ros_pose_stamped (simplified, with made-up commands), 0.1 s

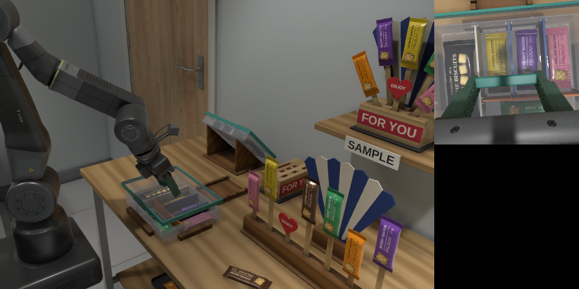R 371 -152 86, 42 1 -91, 2 -100 0, 67. Base. Camera -69 -975 628, 54 74 -41, 81 -59 1
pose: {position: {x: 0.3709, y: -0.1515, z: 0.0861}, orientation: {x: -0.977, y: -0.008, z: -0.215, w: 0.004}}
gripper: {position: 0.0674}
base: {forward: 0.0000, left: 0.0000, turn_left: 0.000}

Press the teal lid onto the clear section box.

pose: {position: {x: 0.3719, y: -0.1506, z: 0.0729}, orientation: {x: -0.976, y: -0.005, z: -0.219, w: -0.001}}
gripper: {position: 0.0575}
base: {forward: 0.0001, left: 0.0000, turn_left: 0.000}
